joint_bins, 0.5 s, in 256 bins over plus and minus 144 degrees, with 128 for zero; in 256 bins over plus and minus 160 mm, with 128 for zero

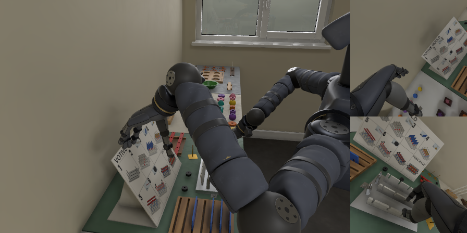R joints 78 53 -108 125 27 -58 79, 460 -149 105, 2 1 -100, 96 27 2, 10, tips 14 29 125, 15 65 126, 7 43 74, -10 40 66, -21 39 59. L joints 96 85 -64 116 86 -87 30, 449 399 427, 0 0 -100, -100 0 0, 96, tips 15 12 123, 21 -106 124, 4 -106 125, -13 -107 122, -28 -104 102. Torso joints 753. Base. Camera 42 937 813, 48 -78 -41, -85 -52 -1

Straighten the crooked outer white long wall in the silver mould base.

130 118 129 112 137 135 119 28 128 128 128 128 128 128 128 128 128 128 128 128 128 128 128 128 128 128 128 128 128 128 255 128 128 128 128 128 128 128 128 128 128 128 128 128 128 128 129 128 128 128
